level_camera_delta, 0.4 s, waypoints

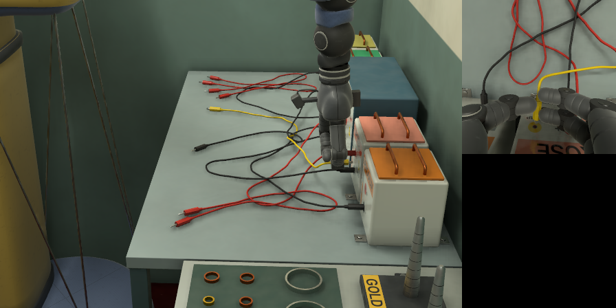R 214 604 1237, 7 100 -1, 3 1 100, 1, tips 0 -15 159, 15 8 161, -15 11 161. Base. Camera 682, 0 43 90, 100 0 0

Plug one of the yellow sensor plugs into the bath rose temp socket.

R510504498500502499499t500517489i500486492m500484491 B500500500
